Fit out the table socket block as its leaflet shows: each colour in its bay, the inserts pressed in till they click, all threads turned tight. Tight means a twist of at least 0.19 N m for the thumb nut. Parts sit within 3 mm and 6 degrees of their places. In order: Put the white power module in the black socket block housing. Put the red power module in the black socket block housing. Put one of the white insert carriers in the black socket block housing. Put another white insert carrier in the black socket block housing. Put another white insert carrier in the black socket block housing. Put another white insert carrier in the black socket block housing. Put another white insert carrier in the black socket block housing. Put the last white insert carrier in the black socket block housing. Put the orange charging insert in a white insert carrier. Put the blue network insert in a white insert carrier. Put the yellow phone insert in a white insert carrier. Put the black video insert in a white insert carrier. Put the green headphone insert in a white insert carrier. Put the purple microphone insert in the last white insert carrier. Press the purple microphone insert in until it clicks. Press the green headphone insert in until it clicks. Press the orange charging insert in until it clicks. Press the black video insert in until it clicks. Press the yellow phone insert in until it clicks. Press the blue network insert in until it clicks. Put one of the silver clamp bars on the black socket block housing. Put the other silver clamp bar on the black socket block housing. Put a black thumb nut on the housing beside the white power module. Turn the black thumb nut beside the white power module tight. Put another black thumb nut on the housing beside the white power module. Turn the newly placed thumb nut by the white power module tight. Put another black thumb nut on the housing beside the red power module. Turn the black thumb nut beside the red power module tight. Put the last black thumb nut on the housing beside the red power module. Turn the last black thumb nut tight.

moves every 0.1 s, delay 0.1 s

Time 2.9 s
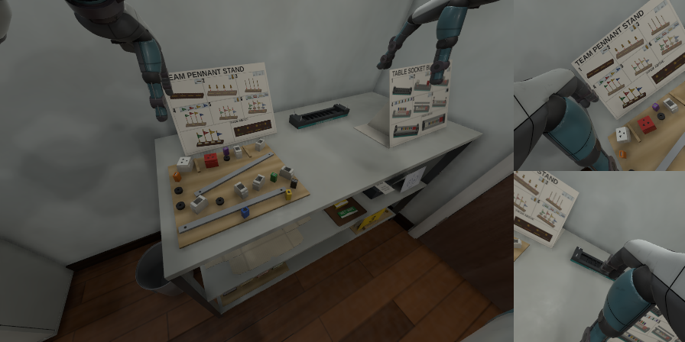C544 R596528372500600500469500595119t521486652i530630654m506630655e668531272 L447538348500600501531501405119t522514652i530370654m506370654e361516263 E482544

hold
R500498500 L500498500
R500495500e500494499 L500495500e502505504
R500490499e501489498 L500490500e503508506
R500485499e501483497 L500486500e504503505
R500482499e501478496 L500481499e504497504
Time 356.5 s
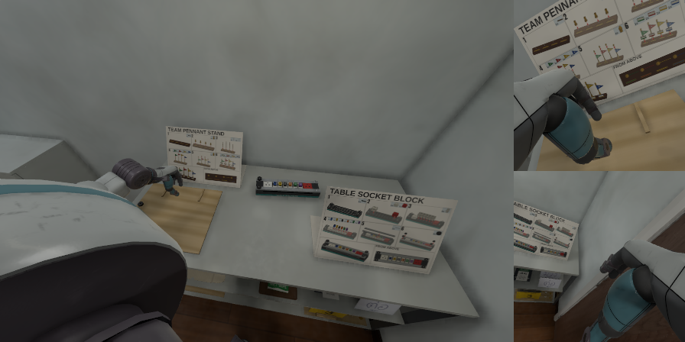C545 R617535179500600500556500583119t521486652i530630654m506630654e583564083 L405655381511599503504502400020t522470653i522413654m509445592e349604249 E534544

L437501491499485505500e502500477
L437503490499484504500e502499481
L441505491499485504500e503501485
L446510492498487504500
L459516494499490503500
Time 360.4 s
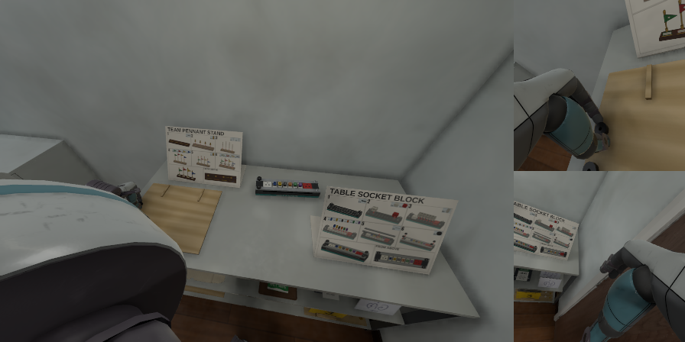C545 R617535179500600500556500583119t521486652i530630654m506630654e583563083 L356674375500600502543502410008t521462653i524422655m509446589e354610235 E534544

L500483500t501489497m500500496
L506470504500501500500m500500496
L517458508m500500496
L530455515500502500500
L543463521499503500500m500500496e492493531
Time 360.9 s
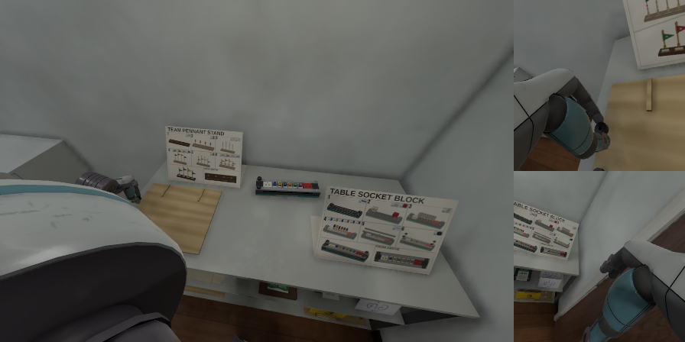C545 R617535179500600500556500583119t521486652i530630654m506630654e583563083 L359662376500600503542503409007t522461653i524422655m509446584e352607236 E534544

L553471525499504500500e494495540
L556477527499504500500e497498544
L557480526500504500500m500498498e499498546
L558481525500504500500e500495550
L558480524500504500500e502493552
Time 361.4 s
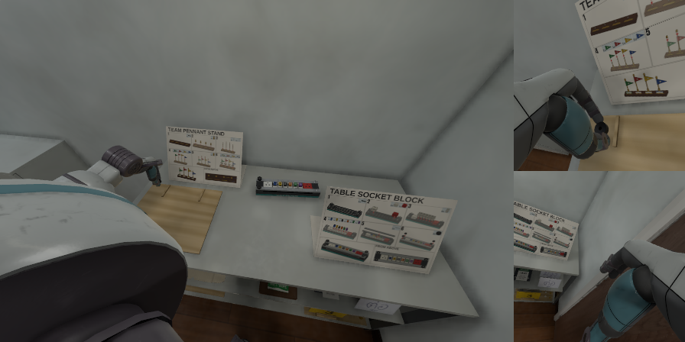C545 R617535179500600500556500583119t521486652i530630654m506630654e583564083 L387647389499600503536503407008t522461653i524422655m509445579e350605257 E534544

L558479524500504500500e504491554
L559480523500504499500e506487556
L559481521499504499500e507483557
L559479520500504499500e509478558
L560480518500504499500e512475558
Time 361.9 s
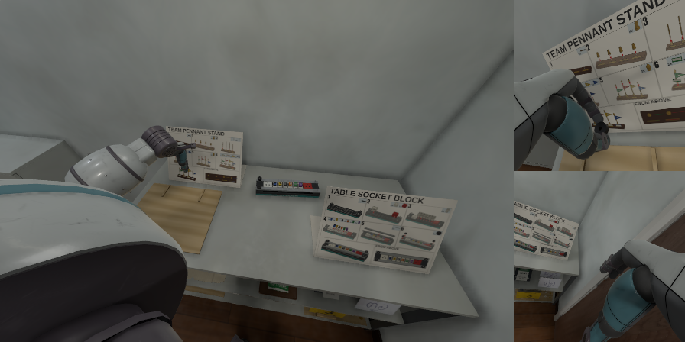C545 R617535179500600500556500583119t521486652i530630654m506630654e583564083 L419636402499600502529502404008t522461653i524422655m509444579e352599287 E534544

L554481515500504499500
L542485511500503499500
L534489508500503499500e510478533
L532490507e509473532
L530489507500502499500
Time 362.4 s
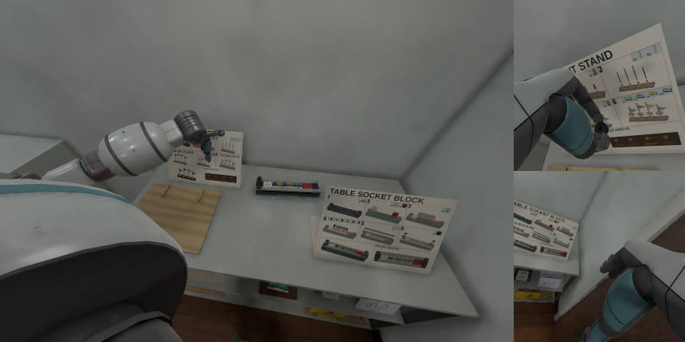C545 R617535179500600500556500583119t521486652i530630654m506630654e583564083 L445627409499600502523502403008t522461653i524422655m509444578e358585313 E534544

L529490506500502499500
L529492505500502499500e523522516
L530491505500502499500t501492498i500508498e530538513
L534491505500503499500t501496499i500504499m500501501e536540515
L542492505500503500500t501495499i500505499m500501502e541532521
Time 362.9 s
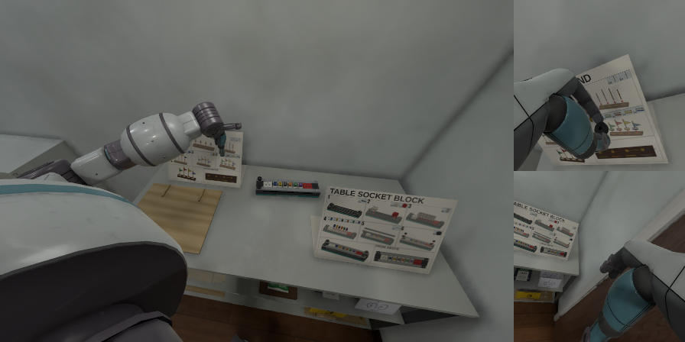C545 R617535179500600500556500583119t521486652i530630654m506630654e583564083 L461621412500600502520502402008t522461653i524421655m509444578e369589325 E534544

L548492505500503500500i501506499
L556497505500504500500t501494499
L562505503501504500500t501493498i501507498
L564513501501504500500m500500499e551518522
L562520500501504500500t500492498i501508498e547515517
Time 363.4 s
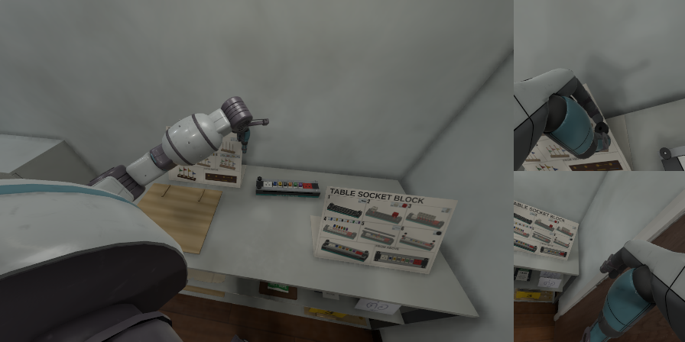C545 R617535179500600500556500583119t521486652i530630654m506630654e583564083 L493620415501600502513502401008t523462653i523421655m509445580e400606340 E534544

L560525498500504500500t500491498i501509498m500499499e548519511
L559527497500504499500t500490498i501510498e548520506
L559528495501504499500i502511497e547519503
L559528494501504499500e547518501
L559529493501504499500e547516500
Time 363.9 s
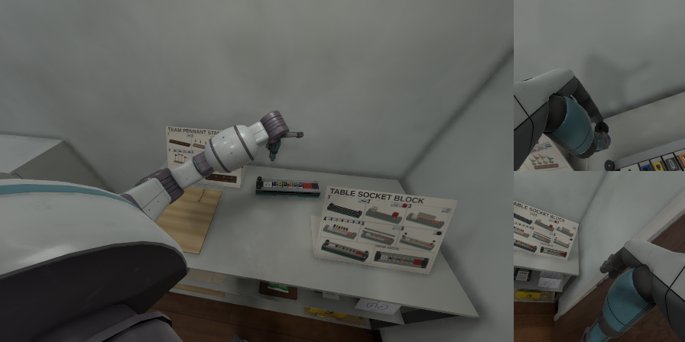C545 R617535179500600500556500583119t521486652i530630654m506630654e583564083 L526633414500600502506502400008t522461653i523422655m509444579e427616344 E534544

L558529493501504499500m500500499e547514498
L559528492501504499500e547512497
L558528490500503499500
L555528490500503499500e548515489
L552526491501503499500
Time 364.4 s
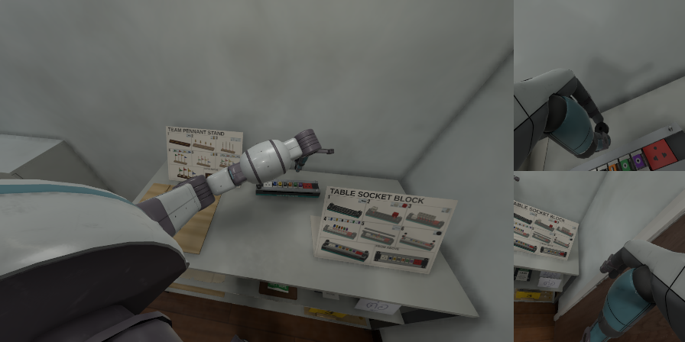C545 R617535179500600500556500583119t521486652i530630654m506630654e583564083 L555647410500600502500502400008t522462653i524422655m509444578e449621343 E534544

L544523493501503499500
L534519494501502499500
L522516495
L512513497501501499500
L504508500
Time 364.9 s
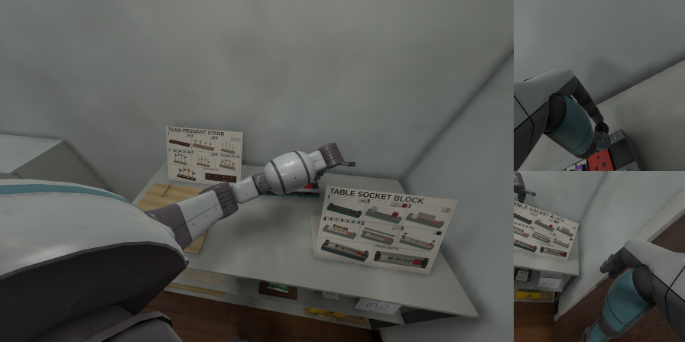C545 R617535179500600500556500583119t521486652i530630654m506630654e583564083 L578658406501600502495502400008t522462653i524422655m509444578e468625338 E534544

L501504500
hold
hold
hold
Le496490510
Le491479520
